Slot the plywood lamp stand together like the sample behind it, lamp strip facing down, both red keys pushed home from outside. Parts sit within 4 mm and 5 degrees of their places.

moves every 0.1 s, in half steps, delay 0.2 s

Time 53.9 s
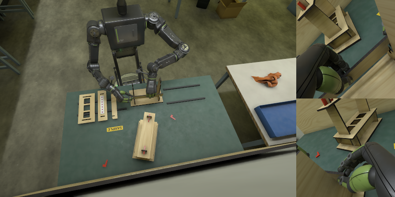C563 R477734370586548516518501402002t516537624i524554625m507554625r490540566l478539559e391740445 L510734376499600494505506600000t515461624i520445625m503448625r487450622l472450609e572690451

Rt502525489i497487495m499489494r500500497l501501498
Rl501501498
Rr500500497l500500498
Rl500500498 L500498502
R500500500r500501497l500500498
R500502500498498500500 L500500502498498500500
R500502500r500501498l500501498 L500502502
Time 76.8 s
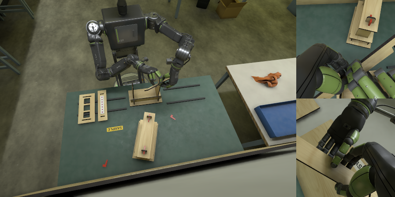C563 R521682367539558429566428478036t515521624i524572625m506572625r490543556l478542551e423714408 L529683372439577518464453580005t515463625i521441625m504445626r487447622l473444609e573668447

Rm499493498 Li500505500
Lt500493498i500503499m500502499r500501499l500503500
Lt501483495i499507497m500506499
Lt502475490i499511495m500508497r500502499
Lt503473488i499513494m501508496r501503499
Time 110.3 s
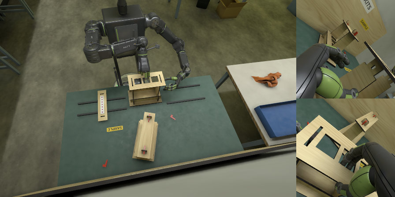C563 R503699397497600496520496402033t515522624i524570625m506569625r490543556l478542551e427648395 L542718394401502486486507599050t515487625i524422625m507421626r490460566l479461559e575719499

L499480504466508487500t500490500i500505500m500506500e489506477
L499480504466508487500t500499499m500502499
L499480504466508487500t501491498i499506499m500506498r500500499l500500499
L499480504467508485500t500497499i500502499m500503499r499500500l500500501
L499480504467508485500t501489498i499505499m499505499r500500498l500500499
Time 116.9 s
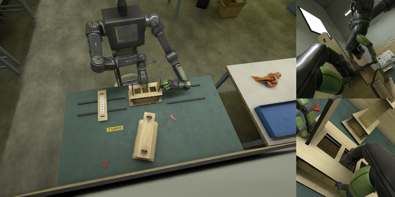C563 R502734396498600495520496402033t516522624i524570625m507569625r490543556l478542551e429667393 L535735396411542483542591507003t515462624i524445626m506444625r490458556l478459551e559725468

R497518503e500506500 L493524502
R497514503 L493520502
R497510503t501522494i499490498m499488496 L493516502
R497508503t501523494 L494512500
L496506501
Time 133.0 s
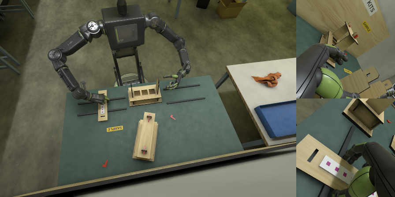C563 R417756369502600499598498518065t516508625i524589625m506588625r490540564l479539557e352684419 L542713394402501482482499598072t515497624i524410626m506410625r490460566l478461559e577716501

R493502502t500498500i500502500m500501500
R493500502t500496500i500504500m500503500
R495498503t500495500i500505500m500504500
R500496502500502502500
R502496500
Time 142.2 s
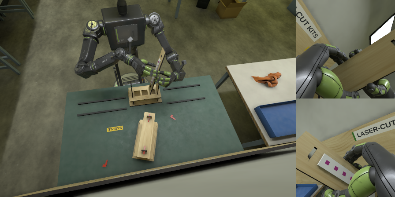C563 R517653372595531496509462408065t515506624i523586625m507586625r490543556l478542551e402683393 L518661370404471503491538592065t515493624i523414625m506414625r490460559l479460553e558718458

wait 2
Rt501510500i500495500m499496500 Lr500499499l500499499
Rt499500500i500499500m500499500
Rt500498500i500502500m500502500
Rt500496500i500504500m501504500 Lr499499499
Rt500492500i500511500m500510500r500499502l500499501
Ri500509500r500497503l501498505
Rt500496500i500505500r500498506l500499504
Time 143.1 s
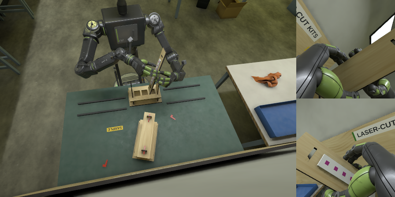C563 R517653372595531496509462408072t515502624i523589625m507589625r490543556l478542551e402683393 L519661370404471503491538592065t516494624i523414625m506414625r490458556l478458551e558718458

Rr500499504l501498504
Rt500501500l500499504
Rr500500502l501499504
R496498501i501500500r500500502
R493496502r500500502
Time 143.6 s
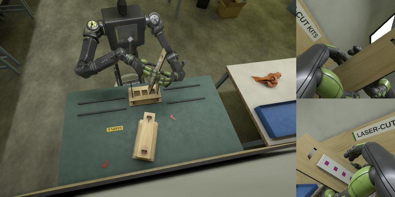C563 R517653372595531496509462408085t515497624i523597625m507597625r490540562l478539557e402683393 L519661370404471503491538592065t516494624i523414625m506414625r490457556l478458551e558718458

R483494504r500500502 L499498504499500498500
R468490504r500500502 L499498504500498494500
R456496503t500505500i500494500m500495500r500500502 L499498506501494490500
R449508505500500498500 L498498508501492482500
R447532507501500496500t500505500i500494500m500495500 L500500508501488473500
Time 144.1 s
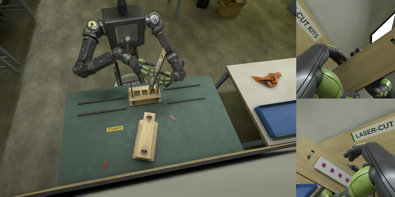C563 R513652372595531496509461408084t515498624i524596625m507597625r490540565l479539559e398683393 L519662371403474501491539592065t516494624i523414625m506414625r490457556l478458551e558718458

R451558506503500495500t500501500i500499500m500499500e441548528 L501498511500484469500
R452576508508500494500t500507501i500496501m500496500r500500499e441556536 L501500513501484465500
R449586514512502495500t500503500i500497500m500498500r499500500e439560544 L501500513501484463500
R443584520516502494500t500509500i499494500m500495500r500500498l500501499e439552550 L501500511499484465500
R437580527522502495500t500497500i500501500m500499500r500500501l500500501 L499502512499484465500e549448525
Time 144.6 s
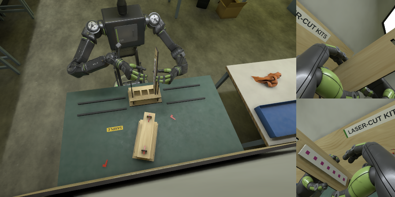C563 R498668374596527497506466406067t515506625i524588626m507589625r490540566l479539559e381696402 L519664372401504488490540591065t516494624i523414625m506414625r490457556l478458551e571709465

R435578529524502494500t500497500i500503500m500501500r500500501l500500501 L497500512501482463500e547442525
R434580524524500494500 L497500512501482463500e542440521
R438582517523496491500 L497500512501484465500e535440517
R440586507520492487500 L497502512501484465500
R445592498517490484500 L496500509501484465500
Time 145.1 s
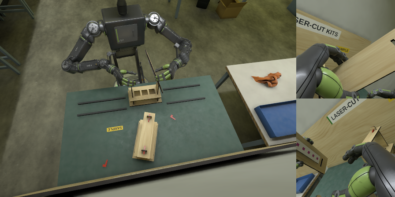C563 R481690380598521501504486401069t515505625i524589626m507589625r490540566l479539560e361704419 L519666374411536473490543590065t516494624i523414625m506414625r490457556l478458551e583694471

R448594495515488483500 L495502511501484463500
R453590496512486485500 L493504513503484464500
R465580499510488486500 L490508514507486467500
R484562500509492488500 L486514515512488468500
R503540503506494491500 L483520516518488470500
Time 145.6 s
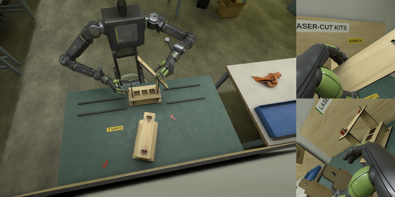C563 R469712379599507513513497401070t515505625i524589626m507590625r490540566l479539560e353710434 L518668376429560464491544590065t516494624i523414625m506414625r490457556l478458551e587684473

R515520504503496495500 L481524518522488471500
R517506504 L479524519524488471500
R513498505 L476526521526490472500
L474528520526490472500
R501498502 L474528520526490472500
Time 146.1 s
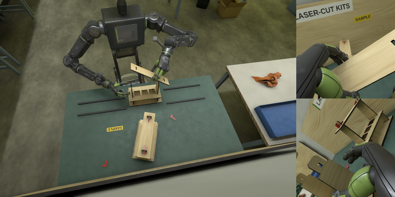C563 R470719380599501517517500401070t515505625i524589626m507590625r490540566l479539560e356715437 L514676381453583471491528595065t516494624i523414625m506414625r490457556l478458551e585677466

L474528520526490472500
L477528519525490474500
L479530517523490475500
L483532516518492480500
L489532512512494485500
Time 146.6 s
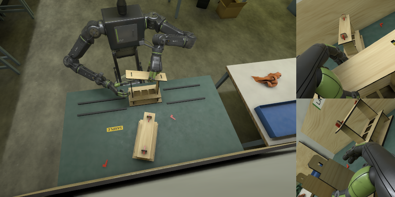C563 R471719380599501516516500401070t515505625i524589626m507590625r490540566l479539560e356716437 L509685386477597489486508599065t516494624i523414625m506414625r490457556l478458551e578669453

L494528507508496492500
L499520504
L501510504
hold
hold
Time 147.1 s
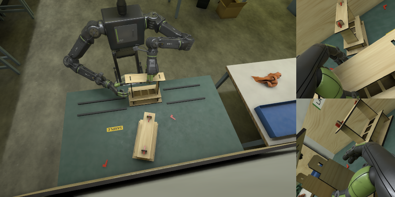C563 R471719380599501516516500401070t515505625i524589626m507590625r490540566l479539560e356716437 L507693388487599497483500598065t516494624i523414625m506414625r490457556l478458551e573668447

L500498502
hold
R501498502
R505498503 L500500502
R511498505 L500504502
R515498504 L500508502
R517500504t500510500i500490500m500489500 L500508500501500502500i500511500m499512498
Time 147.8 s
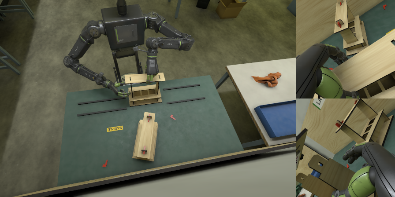C563 R472720380599501516516500401070t515505625i524589626m507590625r490540566l479539560e357716437 L507693388487599497483501599065t516494624i523414625m506414625r490457556l478458551e573669448

R517500504t500502500i500499500m500498500 L500508500e503502503
R515498504t500509499i500495500m500495499r500500498l500500498 L500506500501500502500e503500503
R509498504t500502500i500495500m500495500r501500500l501500500 L500504502
R505500503t500503500i500496500m500495500r500500501
Ri500500499m499500500r500500501l500500501
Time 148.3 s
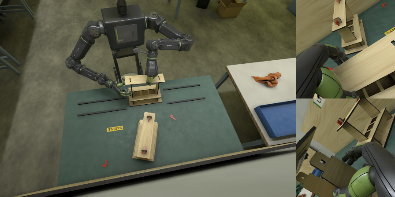C563 R476720381599501517517500401057t515512625i524584626m507584625r490540565l478539559e360718436 L507696387485599498483499599065t516494624i524414625m506414625r490457556l478458551e573670448

Rt500511499i500497500m499497499r500500499l500500499
Rt501520497i499492499m499492498r500500497l500500497
Rt501523496i499489499m500489498
Rr500500497l501501497 L500498502
Rt501522496i499488499m500487498r500500497
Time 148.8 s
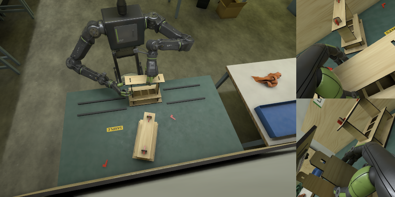C563 R476720381599501517517500401052t515514624i524581625m506582625r490540564l479539558e360719436 L507696387485599498483499599065t516494624i524414625m506414625r490457556l478458551e573670448

Rt501521496m500488498r500500497l501501498
Rt501520497i499489499r500500497l500500498
Rt500518497i499490499m500490498r500500497l500500498
Rt500517497i499491499l500500498
Rt500516497i499492499m500491498r500501497l500501498 L501498502500500502500
Rt500515498 L503500503
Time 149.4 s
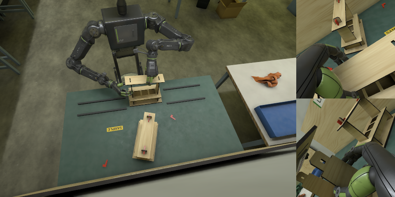C563 R476720381599501516516500401052t515514624i524580625m507582625r490540559l479540553e360719436 L507696387485599498483499599065t516494624i524414625m506414625r490457556l478458551e573670448

Rm499492499l500501499 L503500505500500502500
Ri500493499r499501499l500501499 L503502505499500504500t500475497
hold
L500500502
Rr500502499 L496498501
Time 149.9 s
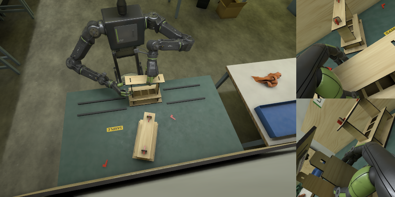C563 R476720381599501516516500401052t515514624i524580625m506582625r490541557l478541551e360719436 L507697388483599498483499599065t516494624i524414625m506414625r490457556l478458551e574671449

L496500501
hold
L499500504500500498500
L499500504
L500502502499500496500
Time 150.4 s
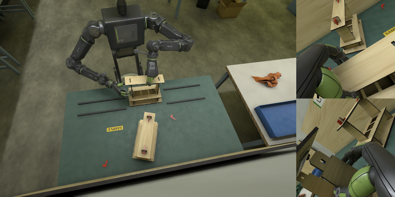C563 R476720381599501516516500401052t515514624i524581625m506582625r490543556l478542551e360719436 L506697387483598498483499599065t515493624i524414625m506414625r490457556l478458551e574671449

hold
L500500502500500498500
Lt502476497
hold
L501498502
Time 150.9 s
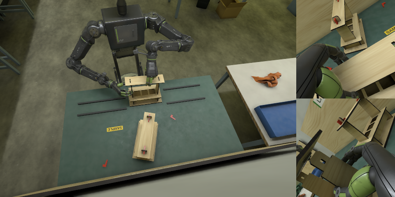C563 R476720381599501516516500401052t515514624i524581625m506582625r490543556l478542551e360719436 L506698387486599498483499598065t515493624i524414625m506414625r490457556l478458551e573671448

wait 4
L501498502
hold
hold
L501498504
hold
hold
L500498502500500498500
L500500502499500496500
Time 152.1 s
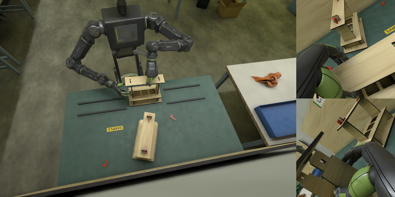C563 R476720381599501516516500401052t515514624i524581625m506582625r490543556l478542551e360719436 L507699388486599499483499599065t515493624i524414625m506414625r490457556l478458551e574671448

L500500502500500494500
L499500504501500494500
L499500504501500494500
L499502504500500494500
L500502502500500494500
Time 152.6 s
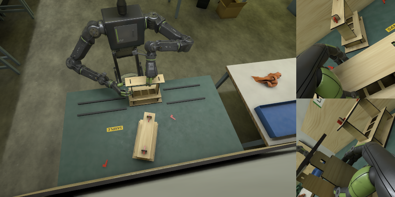C563 R476720381599501516516500401052t515514624i524581625m506582625r490543556l478542551e360719436 L507699388491600499483499599065t515493624i524414625m506414625r490457556l478458551e572671446

L500502502501500496500
Lt503476498i499512499
L501500502500500498500
L503500503
hold
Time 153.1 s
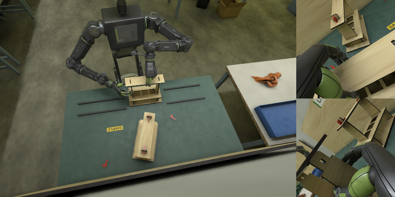C563 R476720381599501516516500401052t515514624i524581625m506582625r490543556l478542551e360719436 L507700388494600500483499599065t516493624i524414625m506414625r490457556l478458551e571670445

hold
R500498502
Rt499514498i498492499m501491498 L503502503
L503502503500500498500
hold
R498498501
L503500503
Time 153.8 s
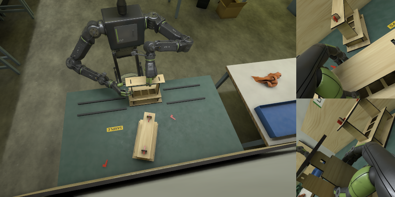C563 R476720381599501517517500401052t515514624i523580625m507581625r490543556l478542551e360719436 L507700388495600500484499599065t516494624i524414625m506414625r490457556l478458551e571670446

Rt499516498 L503500503
Lt500475498i499511500
L501496502499498498500
hold
hold
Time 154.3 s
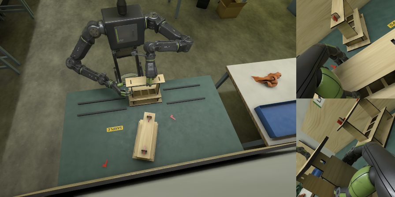C563 R476720381599501517517500401052t515514624i523580625m507581625r490543556l478542551e360719436 L508700388495600500484499599065t517494624i524414625m506414625r490457556l478458551e572670446

L501498502500500500500
hold
Rt500511499i500494500m500494499
Rt500504500i500498500m500498500
Rt500499500i500501500m500501500
Rt500497500i500503500m500503500
Rt500495500i500505500m500505500 Lt499475497m500512498
Rt500490500i500509500m500509500r500498504l500498504
Rt500492500i500507500m499506500l500499503
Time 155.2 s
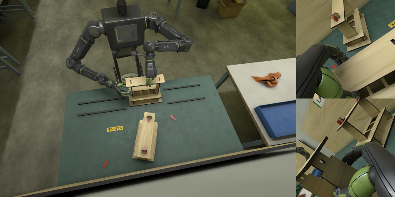C563 R476720381599501516516500401057t515511624i523583625m507584625r490543556l478542551e360718436 L507700388496600500483499599065t516494624i524414625m506414625r490457556l478458551e571670446

Rt500496500r500498507l501498506
Rr500500504
Rr500500504l500500503
R497498503l500500502
R484496500r500500502l500500502 L501500502
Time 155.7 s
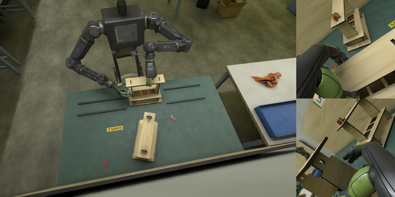C563 R475720381599501517517500401072t515503625i524591625m506591625r490541563l479539558e360718436 L507700388496600500483499599065t516494624i524414625m506414625r490457556l478458551e571670446

R469496498 L501502502500500502500
R458498495r500499501 L501506502
R454498494r500499501 L503506503500500502500
R462498496 L503506503500500502500
R476496498 L501508502499500504500
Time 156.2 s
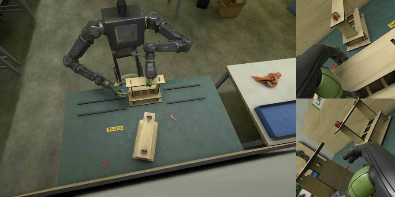C563 R467720379599501516516500401072t515503625i524591625m506591625r490540566l478539559e354714438 L508701388495600500483500599065t516493624i524414625m506414625r490457556l478458551e572671446

R490498499 L501508502
R498498501
L503498503500500500500
hold
hold
hold
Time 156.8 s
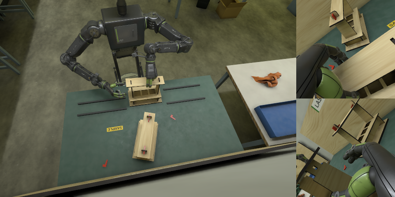C563 R463720379599501516516500401072t515503625i524591625m506591625r490540566l478539559e352712439 L508703388493600500483499599065t516493624i524414625m506414625r490457556l478458551e572672447

hold
R503498503
Lt499476497m500512498
R503498503
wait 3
L501498502t499488500i500506500m500506500
Lt500500501i500501500m500501500
Lt500502500i500498500m500498500
L500496502t500503500i500496500m500496500
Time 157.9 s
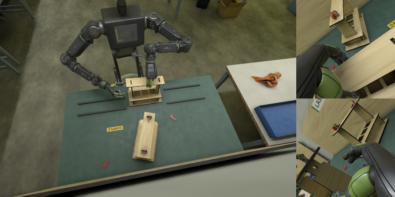C563 R464720379599501516516500401072t515503625i524591625m506591625r490540566l478539559e352712439 L508703388493600499483499599066t516494624i524414626m507414625r490457556l478458551e572672447

Lt499507499i500491500m500492500r500501502l500501501
L501494502i500494500r500502506l501502505
L501486502t499503500m500496500r500501504l500501503
L500478502t500492501i500505500m500507500r500501508l501502507
L495474503t500486501i500511500m500512500
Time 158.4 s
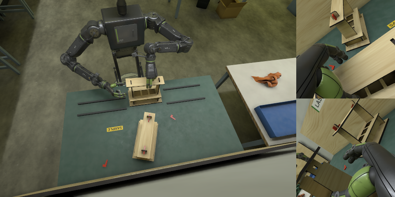C563 R464720379599501516516500401072t515503625i524591625m506591625r490540566l478539559e352712439 L508702388493600500483499599081t515502624i524406626m507406625r490459559l478459554e572672447

L489474501500500498500t500488500i500511500m500512500
L477478500t500491500i500511500m500512500
L465488499501500496500t500491500i500510500m500505500
L459494498500500494500i500505500m500505500e465486466
L458498495t500498500i500504500m500504500e460482469
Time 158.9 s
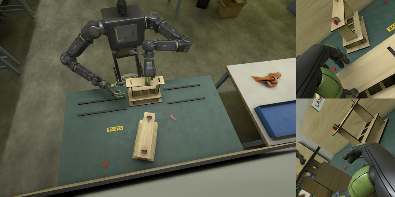C563 R464720379599501516516500401072t515503625i524591625m506591625r490540566l478539559e352712439 L503697387495600500483499599049t515486625i524421626m507422626r490460566l479461559e568668442

L456498495499498496500m500501500e460490469
L457498497499498496500t500493499i499506499m500504499r500500499l500500499e460490471
L463498499501500496500t500498500i500501500m500501500r501500500l501500500e465490476
L473498499501500496500t500499500e473492483
L485498500r500500501l500500501e484498490
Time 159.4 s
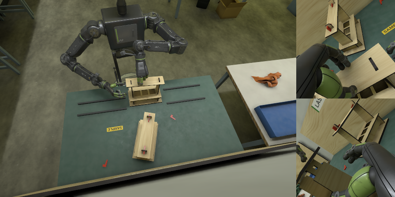C563 R464720379599501516516500401072t515503625i524591625m506591625r490540566l478539559e352712439 L493696385499600500482500598038t515480624i523428625m506426625r490460565l478461559e559665436

Le495498497
L499500504
hold
L501500502
L501504502
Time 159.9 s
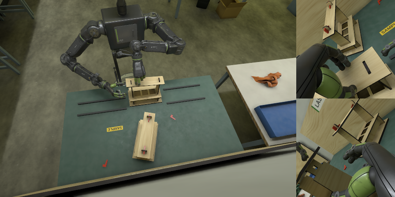C563 R464720379599501516516500401072t515503625i524591625m506591625r490540566l478539559e352712439 L490697385501600500482500598040t515481625i524426626m507426625r490460566l478461560e555664433

L501508502
L501510502
L503512503
L503512503
L501514502
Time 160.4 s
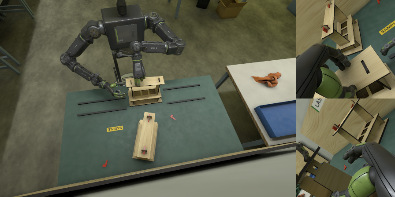C563 R464720379599501516516500401072t515503625i524591625m506591625r490540566l478539559e352712439 L489699385501600500482500598040t515481625i524426626m507426625r490460566l478461560e555665433

L501514502
R502498500 L501512502
L501510502
Li500499500
hold
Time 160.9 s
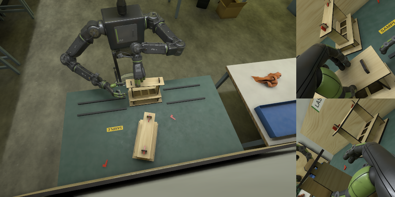C563 R464720379599501516516500401072t515503625i524591625m506591625r490540566l478539559e352712439 L490701385501600500482500598040t515481625i524426626m507426625r490460566l478461560e556667433

hold
L501498504
L501500502
L501504502
L501506502
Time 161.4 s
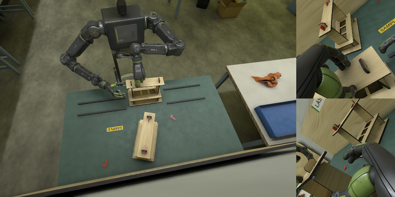C563 R464720379599501516516500401072t515503625i524591625m506591625r490540566l478539559e352712439 L489702385501600500482500598041t515481625i524425626m507426625r490460566l478461560e556667433

L501506502
L501506502
hold
hold
hold
